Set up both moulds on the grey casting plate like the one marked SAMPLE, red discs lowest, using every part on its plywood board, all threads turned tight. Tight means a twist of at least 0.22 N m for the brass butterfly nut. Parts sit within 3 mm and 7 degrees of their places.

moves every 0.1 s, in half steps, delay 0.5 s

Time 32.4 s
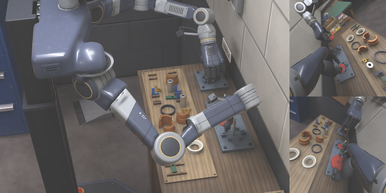C540 R563792569483599500499500600031t516516610i515578612m506545565r490542557l478541552e511752502 L544786621503600497483503599003t515467624i516439626m507457573r490459564l478460558e482738697

R497500497500500497500 L384506538503502503500
L409534531
L437564521501502501500
L469574510
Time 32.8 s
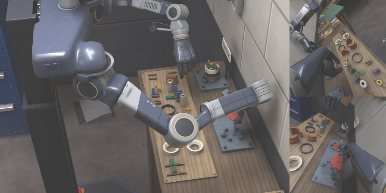C540 R570796575483599499495500600031t515516610i515578612m506545565r490542557l478541552e517750511 L518786630502600499486501599004t515467624i516439626m507457574r490460566l479461559e459739708

L491566503e489522491
L497540500
hold
L499500499
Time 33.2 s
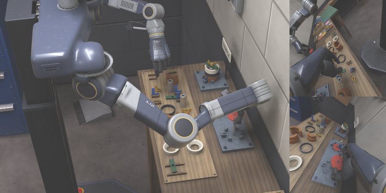C540 R570796575484599499495500600031t516516610i515578612m506545565r490542557l478541552e517750511 L498793636501600500486500599004t515467624i516439626m507457574r490460566l478461560e437742710

L499498499
hold
hold
hold
